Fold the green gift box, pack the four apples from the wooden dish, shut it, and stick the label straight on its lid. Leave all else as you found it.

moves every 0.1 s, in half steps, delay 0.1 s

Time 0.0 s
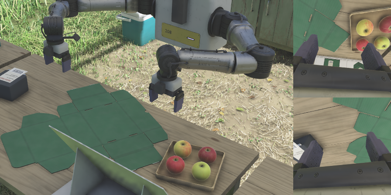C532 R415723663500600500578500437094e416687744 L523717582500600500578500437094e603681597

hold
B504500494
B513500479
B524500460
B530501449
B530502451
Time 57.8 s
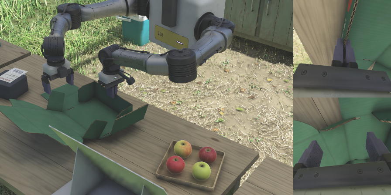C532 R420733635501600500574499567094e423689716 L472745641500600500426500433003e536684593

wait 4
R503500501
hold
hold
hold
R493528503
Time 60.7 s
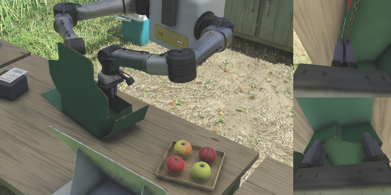C532 R436741651500600499574500568080e416694731 L471745641500600500426500433003e536684593

R496526495496502506493
hold
L504506505500502500500
L504506505500502500522
L504504505
L505496502500502500540
L508464498500502500540
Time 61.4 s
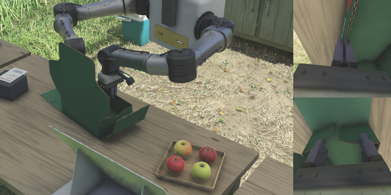C532 R436742652501600500573499568070e416694731 L471745641500600500426500433003e536684593

L515430491501498502540
L528414474510488502540
L542424456518476501540e572470469
L546440443522470501540e587484464
L545450440522468501540e589492468
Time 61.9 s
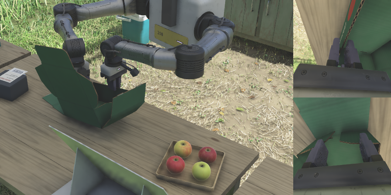C532 R436742651501600499574500567069e416695731 L476731636500600506433505426019e545678590

L548454436523466498540e587498473
L548454436523466498500e585500478
L549454435523466498500e586500482
L549460435522466499500e582504486
L548470432522466499500e577506491
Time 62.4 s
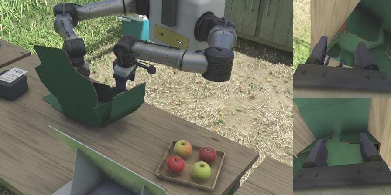C532 R436742651501600499574500567069e416695731 L488719620496597526458522412064e567677583

L543482427522466499500e576512493
L543494423523466498500e569514497
L544504420523466498500
L544508418522466499500
L542510419522466499500
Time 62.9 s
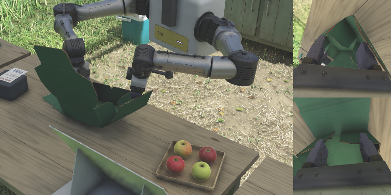C532 R436742651501600499574500567069e416695731 L499714601487590542486540410068e587680581

L539514422522466499500
L534524427522466499500
L522538437522466499500
L511552448522466499500
L498568463522466499500e509526500
